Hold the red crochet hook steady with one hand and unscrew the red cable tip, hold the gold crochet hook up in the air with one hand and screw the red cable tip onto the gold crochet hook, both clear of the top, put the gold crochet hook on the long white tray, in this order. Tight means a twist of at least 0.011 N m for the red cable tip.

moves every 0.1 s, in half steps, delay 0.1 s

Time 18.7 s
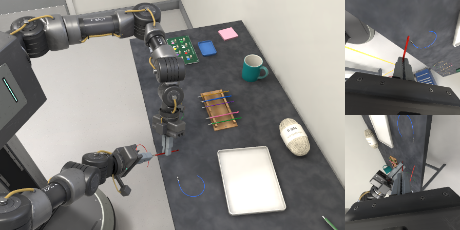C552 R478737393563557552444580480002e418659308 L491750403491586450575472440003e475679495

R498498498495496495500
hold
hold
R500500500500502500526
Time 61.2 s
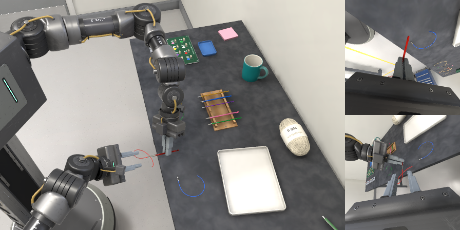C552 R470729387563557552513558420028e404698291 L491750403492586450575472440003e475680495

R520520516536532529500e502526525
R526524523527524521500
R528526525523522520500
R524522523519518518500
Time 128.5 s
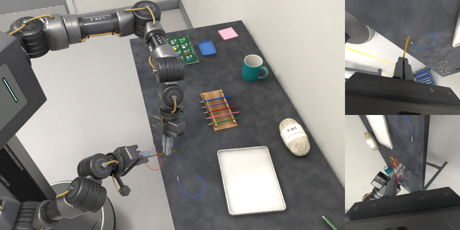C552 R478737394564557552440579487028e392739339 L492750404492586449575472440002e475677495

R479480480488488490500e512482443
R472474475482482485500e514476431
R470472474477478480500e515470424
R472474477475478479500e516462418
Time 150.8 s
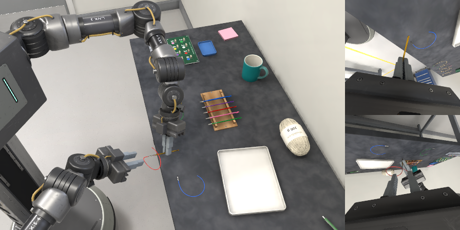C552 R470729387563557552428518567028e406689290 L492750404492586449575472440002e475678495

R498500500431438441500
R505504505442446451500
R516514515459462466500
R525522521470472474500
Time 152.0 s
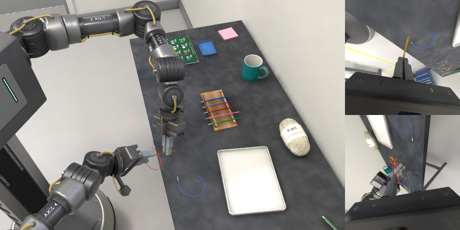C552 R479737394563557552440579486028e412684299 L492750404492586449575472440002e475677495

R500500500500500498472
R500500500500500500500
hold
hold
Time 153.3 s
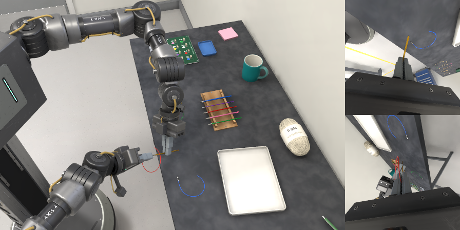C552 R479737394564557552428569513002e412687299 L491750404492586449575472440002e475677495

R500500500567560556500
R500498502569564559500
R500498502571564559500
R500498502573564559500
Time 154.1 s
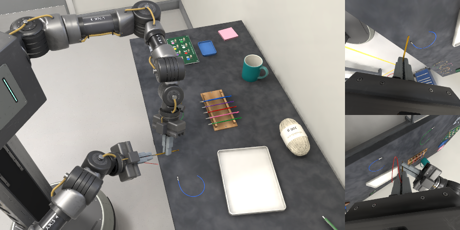C552 R479737394563558552474453584002e405709302 L492749404491586449575472440002e475677495

R500500500571566559500
R500498500571566559500
R500498500571564559500
R500500500571564559500
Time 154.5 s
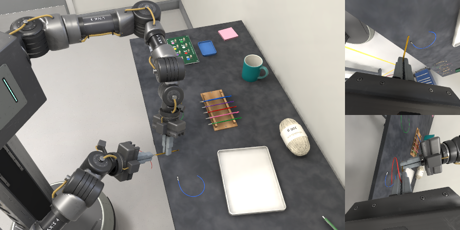C552 R479737394564557552536419546002e402719308 L492750404492586449575472440002e475677495

R500500500571566561500
R500500500571566561500
R500500500571564559500
R500500500571564559500
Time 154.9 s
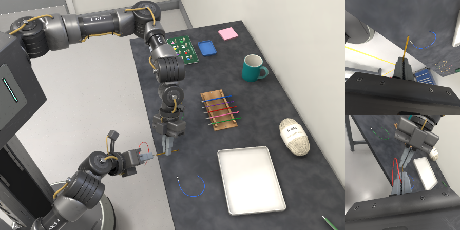C552 R479737394564557552575437478002e399727315 L492750404492586449575472440002e475677495

R500500498571566561500
R500500500571566559500
R500500500571564559500
R500500500571564559500
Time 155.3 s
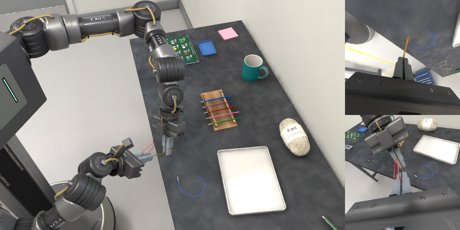C552 R479737394564557552565496424002e395734325 L492750404492586450575472440002e475677495

R500500500573566561500e490516537
R498500500573566561500e495508519
R498500500571564559500e500502502
R500500500571564559500e500500498
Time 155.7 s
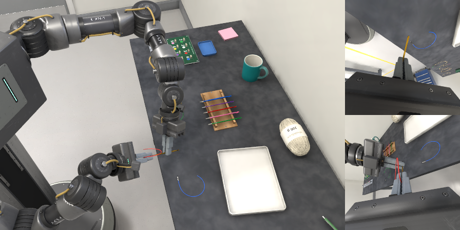C552 R479737394564557552513558420002e393738333 L491750404492586450575472440002e475677495

R500498500571564559500e501498496
R498498500564558554500
R498500500555550546500
R500500502542540536500
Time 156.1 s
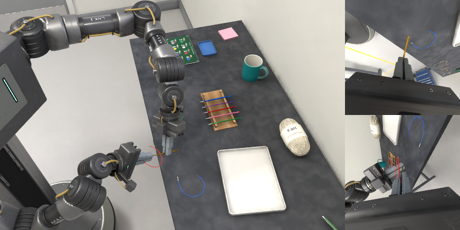C552 R479737394564557552457582463002e393738334 L491750404492586449575472440002e475677495

R500500502530528526500e497504518
R500500500516514513500
R498500498505504505500
hold
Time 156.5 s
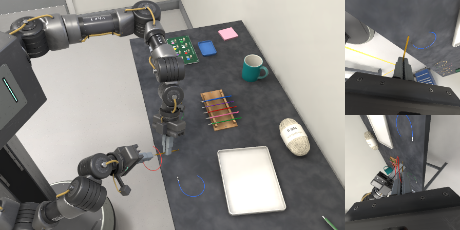C552 R479737394564557552440579487002e392739338 L492750404492586449575472440002e475677495

hold
R500500502500500500526
R498498500
R491492492497496495500e503494480
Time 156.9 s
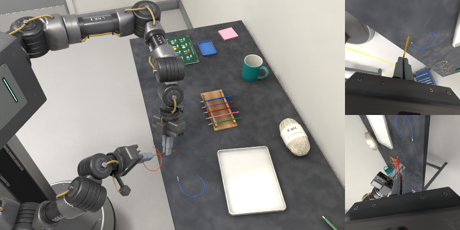C552 R479737394564557552440579487005e392739339 L491750404492586449575472440002e475678495

R484484485491490492500e510486455
R476476477484484487500e515478436
R470472474479480482500e517472426
R470474474477478480500e516466420
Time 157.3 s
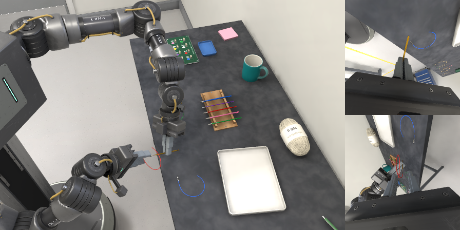C552 R475733390564557552447581476028e394737331 L492750404492586449575472440002e475677495

R475476479472474477500e515456413
R484484487458460464500e518440406
R493494495442446451500e515446424
R498502498435438444500
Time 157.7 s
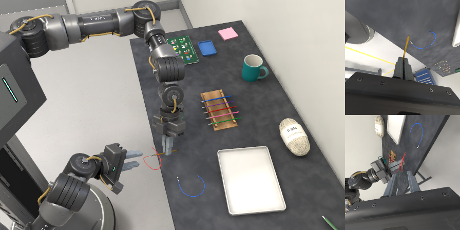C552 R470730387564557551481577438028e398725309 L491750404492586449575472440002e475678495

R500500500433436442500
R500498500431438441500
R500498500431438441500
R500498500431438443500
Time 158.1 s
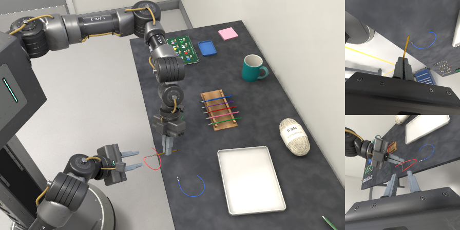C552 R470729387564557552534540415028e398721305 L492750404492586449575472440002e475678495

R500500498431436443500
R500500500431436441500
R500500500433438442500
R500500500433438442500
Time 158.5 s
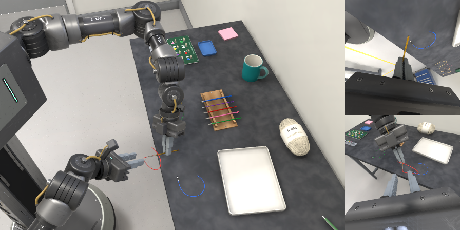C552 R471729387564557552575469442028e400714299 L492750404492586449575472440002e475678495

R500500500431438441500
R500498500431438441500e510462479
R498498500431438443500
R498498500431436441500
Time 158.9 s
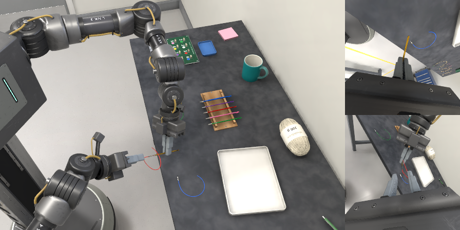C552 R471729387564557552568427496028e401709296 L492750404492586449575472440002e475678495

R498500502433438442500
R500500500431436441500
R500500500431436441500
R500500500431438441500
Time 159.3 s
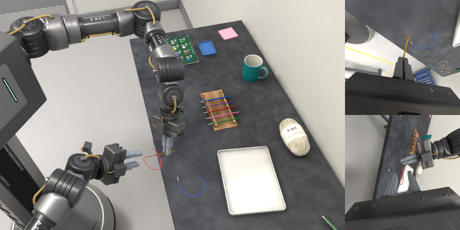C552 R471729387564557552523422558028e403702293 L492750404492586449575472440002e475678495

R498500500431438441500
R498500500433438444500
R498500500431438441500
R500500500433438442500e508460491
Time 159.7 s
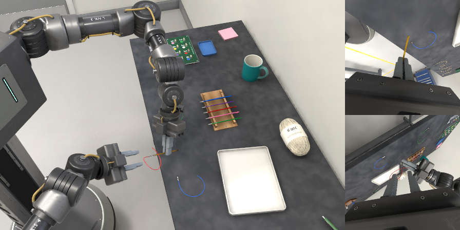C552 R470729387564557552464463586028e405695291 L492750404492586449575472440002e475678495

R500500500431436441500
R500500498431436443500
R498500500431438443500
R498500500431438441500
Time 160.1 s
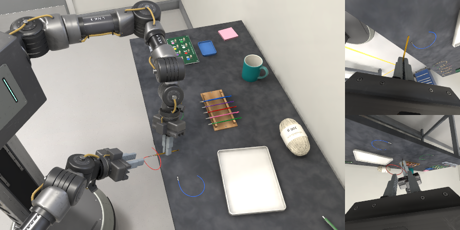C552 R471730387563557552426526562028e406687290 L492750404492586449575472440002e475677495

R502502502435440444500
R511510508451454457500
R521518518465466469500
R526524523473476479500
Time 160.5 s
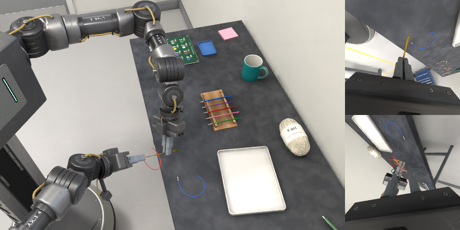C552 R473732389564557552430571509028e409681292 L491750404492586449575472440002e475677495

R528526523477480482500
R525522521481482482500
R518518515486486487500
R510510510491492492500
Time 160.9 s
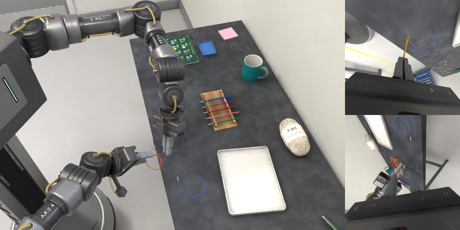C552 R478736393564557552438578490028e412682297 L492750404492586449575472440002e475677495

R505506505495496495500
hold
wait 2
R500498500500500500472
hold
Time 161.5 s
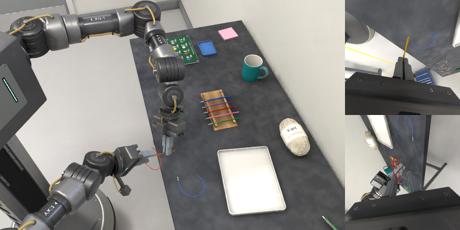C552 R479737394564557552441579486028e413682299 L492750404492586449575472440002e475677495

hold
R498500500
hold
hold
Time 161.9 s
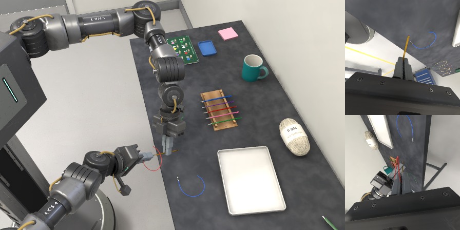C552 R479737394564557552441579486002e413682299 L492750404492586449575472440002e475677495

hold
hold
R500500500511508508500
R500500500521520518500
R500500500535532531500
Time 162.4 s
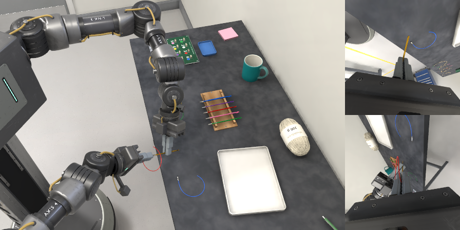C552 R479737394564557552437577492002e413683299 L492750404492586449575472440002e475677495

R498500500548544541500
R500500500560554551500
R500500500567560556500
R500500500571564559500
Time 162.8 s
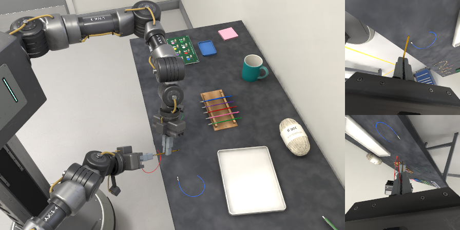C552 R479737394563557552423541548002e410693299 L492750404492586449575472440002e475677495

R500500500571564559500
R500498500571564559500
R500498502571566559500
R500498502573566561500
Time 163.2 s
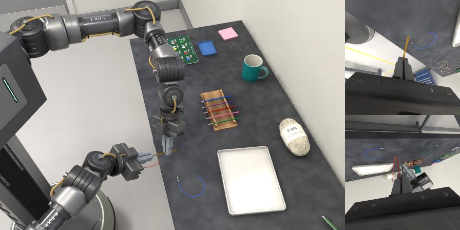C552 R479737394563557552446485583002e407702300 L492750404492586449575472440002e475677495

R500500500573566561500
R500500500571564559500
R500500500571564559500e484542520
R500498500571564559500
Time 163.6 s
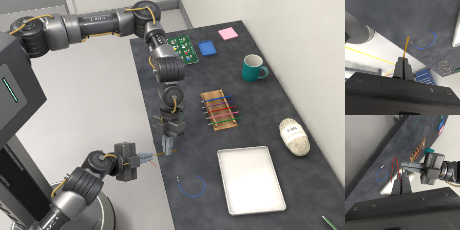C552 R479737394563557552512426566002e403714305 L492750404492586449575472440002e475677495

R500498500571564559500
R500500502571566561500
R500500500571566561500
R500500500571564561500
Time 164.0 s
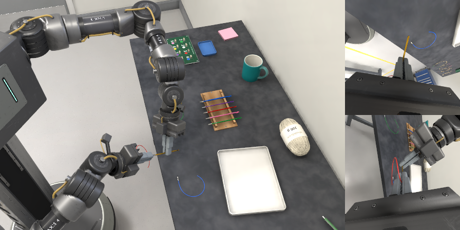C552 R479737394564557552560421514002e401721310 L492750404491586449575472440002e475677495

R500500500571564559500
R500498500573566559500
R500500500571566559500
R500500500571564559500
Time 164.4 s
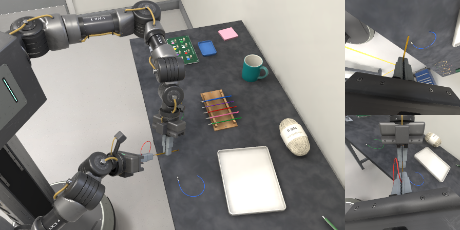C552 R479737394564557552576463447002e397729318 L492750404492586449575472440002e475677495

R500500500571564561500
R500500500571564561500
R500500500571564559500
R500500500571564559500e490516535
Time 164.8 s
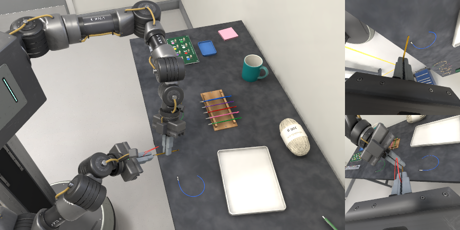C552 R479737394563557552544528415002e395735328 L492750404492586449575472440002e475677495

R498500500571566561500e495506515
R498500500571566561500e500500498
R500500500571564559500e497502504
R500500500564558554500
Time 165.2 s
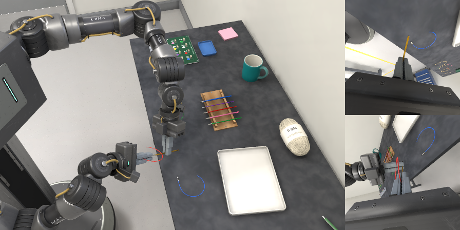C552 R479737394564557552476578443002e393738333 L492750404492586450575472440002e475677495

R500498500557552546500e497504516
R498500502542540536500
R498500500530526526500
R500500500516514513500
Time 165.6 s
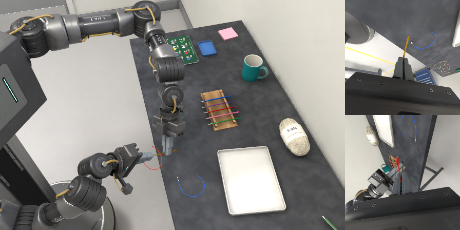C552 R479737394564557552444581479002e393739336 L491750404492586449575472440002e475678495

hold
hold
R500498500500500500526
R498498498498498500500
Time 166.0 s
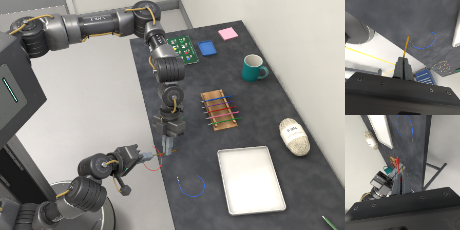C552 R479737394564557552441579486002e392739338 L492750404492586449575472440002e475677495

R491492492494496497500e505494483
R482484485491492492500e507490463
R476476477484486485500e510482441
R470472474479480482500e515474427
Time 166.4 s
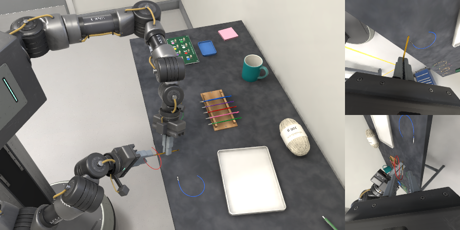C552 R476734391564557551446581477028e394737331 L492750404492586449575472440002e475677495

R470474474477478480500e516464420
R475478479474474477500e515456413
R486486487457460466500e517448416
R495494495442446451500e513456439
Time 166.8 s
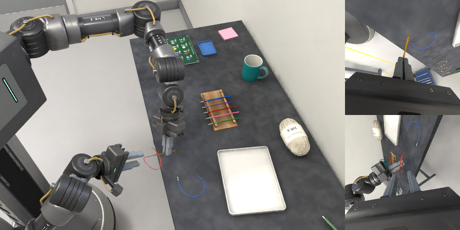C552 R471730387564557551469580449028e397728313 L492750404492586449575472440002e475677495

R498500498435438444500
R500500500433436444500
R500498500431438443500
R500498500431438441500
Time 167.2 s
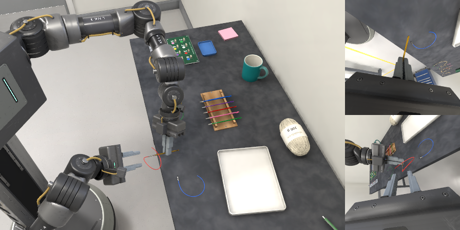C552 R471730387564557552521552417028e398724308 L492750404492586449575472440002e475677495

R500500500433438442500
R500500500433438444500
R500498500431436441500
R498498500431436441500
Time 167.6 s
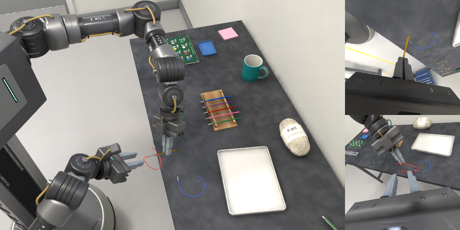C552 R471730387564557552567491427028e399718303 L492750404492586449575472440002e475677495

R498500500431438441500
R500500500431438441500
R500500500433438444500
R500498500431436443500
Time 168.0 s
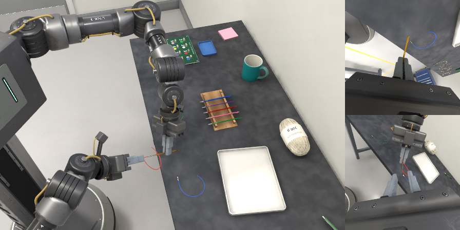C552 R471730387564557552574435481028e401713298 L492750404492586449575472440002e475677495

R498500500431436441500
R498500500431436441500
R498500500433438442500e507464483
R500498500431438441500
